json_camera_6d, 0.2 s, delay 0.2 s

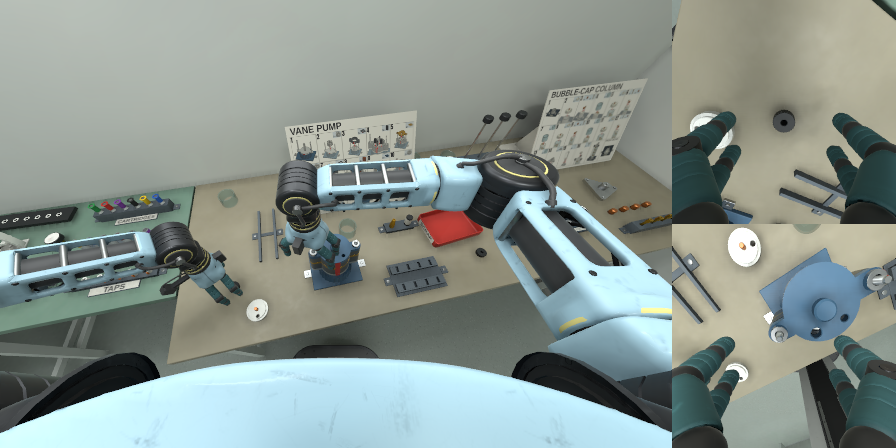R -58 66 534, 0 54 84, 95 26 -17, 91, tips 18 -53 131, 19 54 132, -19 54 132, -19 -54 132. L -307 159 610, 0 54 84, -66 -63 41, 89, tips 18 53 131, 19 -52 131, -19 -52 131, -19 52 132. Base. Head 0 57. Camera 1448, 0 -54 -84
{"right": {"position": [-0.058, 0.066, 0.534], "rotation": [0.307, -0.800, 0.516, 0.952, 0.258, -0.166], "gripper": 0.091, "thumb": [0.018, -0.053, 0.131], "index": [0.019, 0.054, 0.132], "middle": [-0.019, 0.054, 0.132], "ring": [-0.019, -0.054, 0.132]}, "left": {"position": [-0.307, 0.159, 0.610], "rotation": [-0.749, 0.559, -0.356, -0.662, -0.630, 0.406], "gripper": 0.089, "thumb": [0.018, 0.053, 0.131], "index": [0.019, -0.052, 0.131], "middle": [-0.019, -0.052, 0.131], "ring": [-0.019, 0.052, 0.132]}, "base": [0.000, 0.000, 0.000], "head": [-0.001, 0.995]}

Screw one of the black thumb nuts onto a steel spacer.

{"right": {"position": [0.044, 0.042, 0.520], "rotation": [0.307, -0.788, 0.534, 0.952, 0.259, -0.165], "gripper": 0.057, "thumb": [0.019, -0.033, 0.131], "index": [0.019, 0.037, 0.131], "middle": [-0.019, 0.037, 0.131], "ring": [-0.019, -0.037, 0.131]}, "left": {"position": [-0.306, 0.159, 0.610], "rotation": [-0.749, 0.558, -0.357, -0.662, -0.631, 0.404], "gripper": 0.089, "thumb": [0.018, 0.053, 0.131], "index": [0.019, -0.053, 0.131], "middle": [-0.019, -0.052, 0.131], "ring": [-0.019, 0.052, 0.131]}, "base": [0.000, 0.000, 0.000], "head": [-0.003, 0.996]}
